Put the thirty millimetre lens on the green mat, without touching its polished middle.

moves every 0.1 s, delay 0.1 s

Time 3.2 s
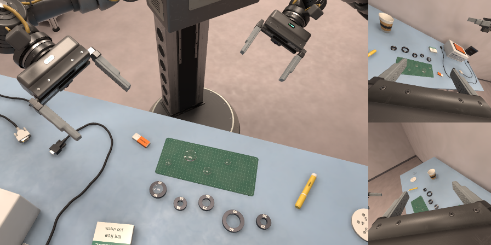C557 R466604318575542449440509420110e380614386 L548635377443540428418466545110e643632434

hold
R500502500 L500502500
R500507500e500508500 L500507500e500508500
R500515500e500515500 L500515500e500515500
R500522500e500522500 L500522500e500522501
R500525500e500524500 L500525500e500526502
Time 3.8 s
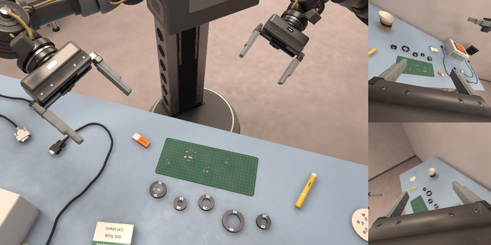C557 R466608318575542449440509420110e380617386 L548639377443540428418466545110e643635434

R500523500e500523500 L500524500e500525501
R500522501e500522500 L500523500e500524500
R501522501e500522500 L500522501e500522500
R501522500e500521500 L500521501e500521500
R500520500e500520500 L501520500e500520500
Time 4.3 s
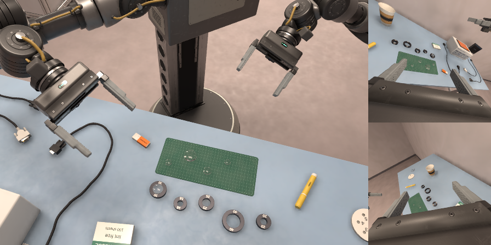C557 R466620318575542449440509420110e380629386 L548651377443540428418466545110e643647435

R500521500e500521500 L501521500e500521500
R500522500e500522500 L500522500e500522500
R500521500e500521500 L500521500e500521500
R500519500e500520500 L500519500e500519499
R500514501e500516499 L500514500e501513497
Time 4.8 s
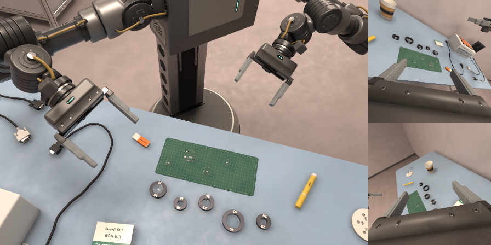C557 R466631318575542449440509420110e380640387 L548662377443540428418466545110e643658435

R500508501 L500508500
R500502500
hold
hold
hold
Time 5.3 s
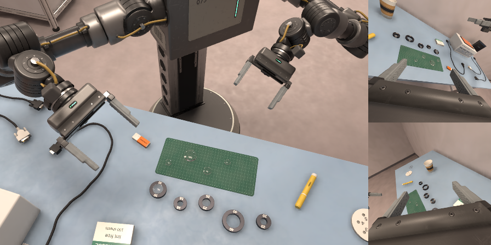C557 R466633318575542449440509420110e380644386 L548665376443540428418466546110e643662434

R504509501502502502494
R509519503504505504482
R513532505506508507500
R515541506508510508474
R515547507509511509500
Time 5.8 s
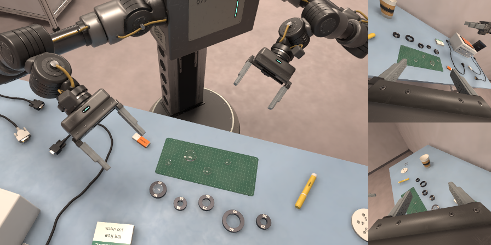C557 R470643319568550446434510426085e381641386 L548665376443540428418466545110e643662434

R513548507509511510488
R512547507509511510500 L500500501
R511548507509512510489
R510548506509512510500e525454479
R510548505509511510488e534456473
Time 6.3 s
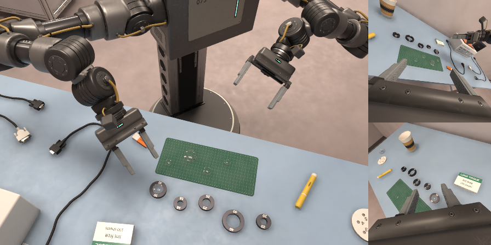C557 R476667323546569444418508443057e385624382 L548665377443540428418466545110e643662434

R509549503509511509500
R507548502509511509496
R505541501508510508500
R503532499506508507500
R502522498504505504500
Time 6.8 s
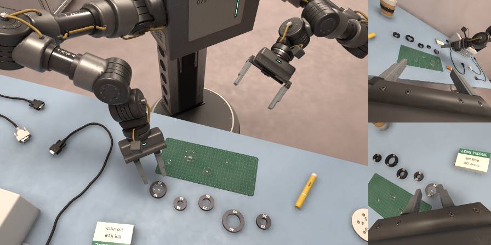C557 R480690324524582449409502460041e406605367 L548665377443540428418466545110e643662434

R501514499503503502500
R500506499
R500502500501501501500
R500500500
R500500500
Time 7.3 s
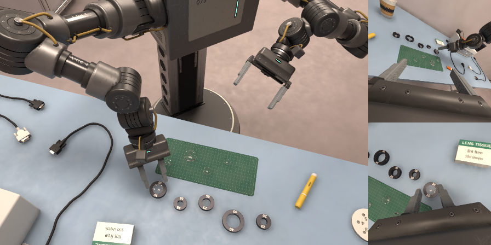C557 R480695323519585451407500464041e414603362 L548665377443540428418466545110e643662434

hold
hold
hold
hold
R501505498
R502511497
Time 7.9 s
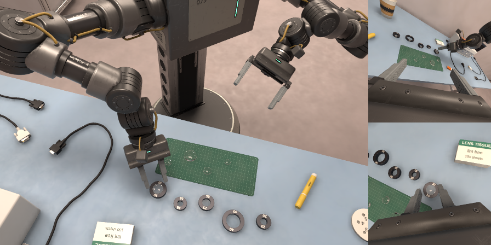C557 R480695323519585451407500464041e414603362 L548665377443540428418466545110e643662434

R502515496
R502515496
R501513497
R501510498
R500506499
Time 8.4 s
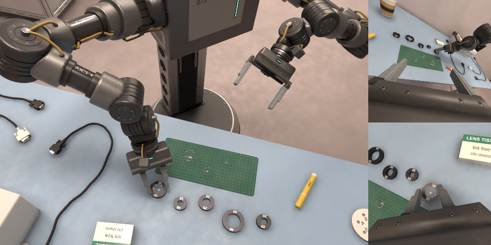C557 R481701321519585451407500464041e417607359 L548665377443540428418466545110e643662434

R500504500
hold
hold
hold
R500500500500499500485
hold
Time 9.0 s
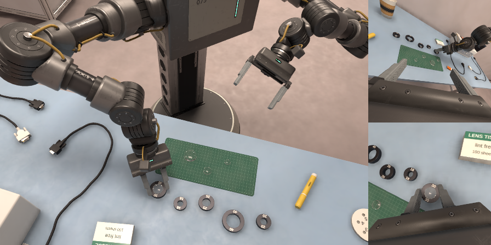C557 R481703321519585451407500464041e417608358 L548665377443540428418466545110e643662434

hold
hold
R500498501
R500495501
R500491500500500500496
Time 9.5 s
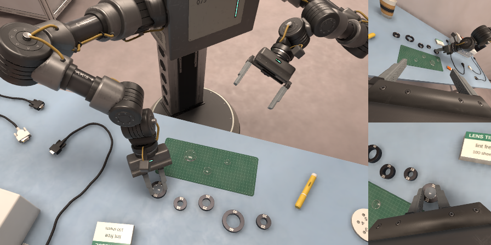C557 R481703321519585451407500463029e416608358 L548665377443540428418466545110e643662434

R500487500
R500485500
R500486500
R501491500
hold
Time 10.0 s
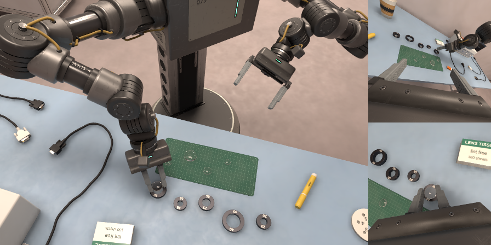C557 R481698321519585451407500463029e415604360 L548665377443540428418466545110e643662434

R500499500
hold
hold
R507498505
R515495510
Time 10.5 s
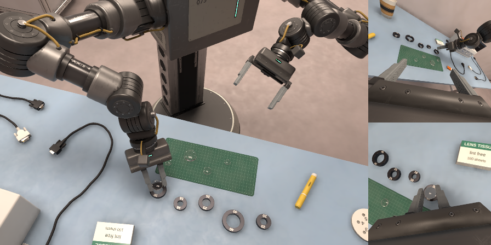C557 R481696321519585451407500463029e416604361 L548665377443540428418466545110e643662434

R526494517e530485491
R533495521500499500500
R536500524
R535505523500499500500
R529512520500499500500
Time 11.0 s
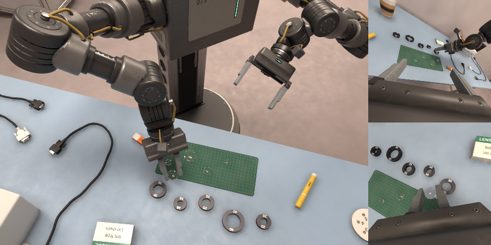C557 R494694329520585451407500463029e432596357 L548665377443540428418466545110e643662434

R521517515
R512517508
R506515504
R502512502
R501508501
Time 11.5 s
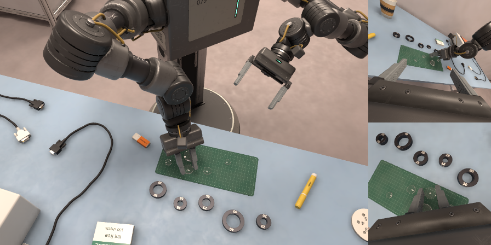C557 R503702335520585451408500462029e450597352 L548665377443540428418466545110e643662434

R501505500
R500503500
hold
hold
hold
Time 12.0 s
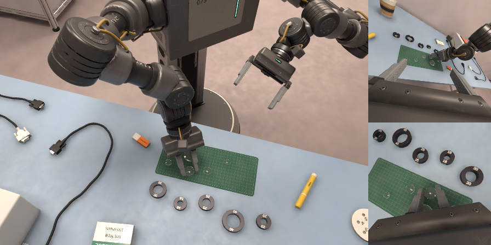C557 R504704336520585451408500462029e451599350 L548665377443540428418466545110e643662434

hold
R500500500500500500512
hold
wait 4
R500497501
R500491501e493497502
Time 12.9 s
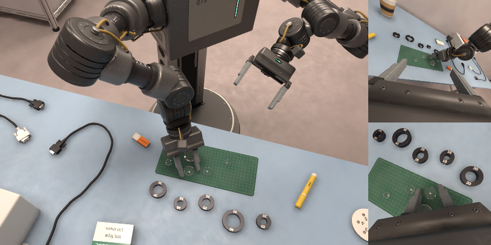C557 R504704336520585451408500462041e451599350 L548665377443540428418466545110e643662434

R499481502500500500510e488491506
R499470503e484483510
R498460505500500500526e484475516
R497453508e479474519
R496455509500500500515e478478519
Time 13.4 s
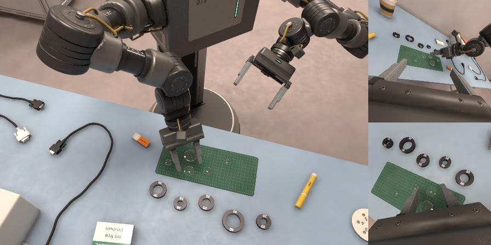C557 R503693337521585451408500462061e445593354 L548665377443540428418466546110e643662434

R496463509e483481518
R497476506e490486513
R499488503e496493507
hold
hold
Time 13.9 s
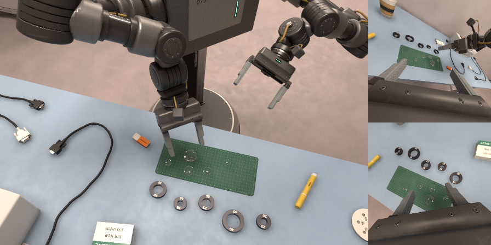C557 R501678340521585451408500462076e438585362 L548665377443540428418466545110e643662434

hold
hold
hold
hold
hold
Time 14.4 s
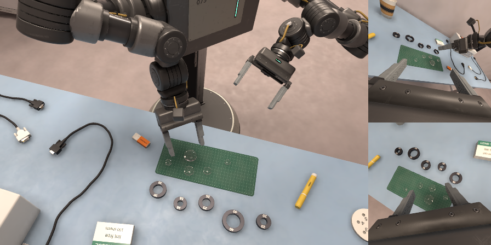C557 R501677340521585451408500462076e438585362 L548665377443540428418466545110e643662434

hold
hold
hold
hold
hold
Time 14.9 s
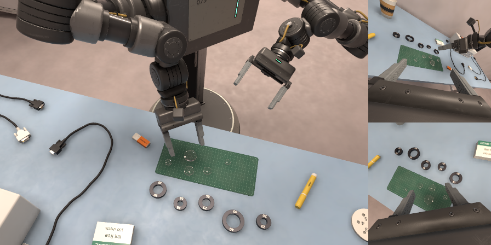C557 R501677340521585451408500462076e438585362 L548665377443540428418466545110e643662434

done
